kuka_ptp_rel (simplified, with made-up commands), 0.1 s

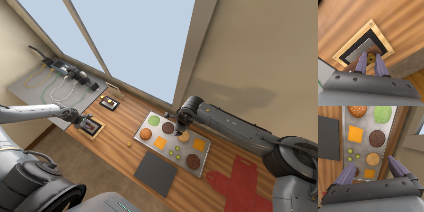R joints 88 7 -106 87 -69 -2 -120, 459 25 249, 3 7 -100, 94 34 5, 94. L joints -7 91 -54 85 -29 6 -144, 189 657 87, 0 0 -100, -78 -62 0, 25. Torso joints 713. Base. Camera 217 31 908, 42 23 -88, 47 -88 0

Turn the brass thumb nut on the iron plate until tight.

L: PTP_REL {A1 -0.02, A2 0.02, A3 -0.03, A4 0.02, A5 0.07, A6 0.01, A7 0.00}
L: GRIP(50.2)
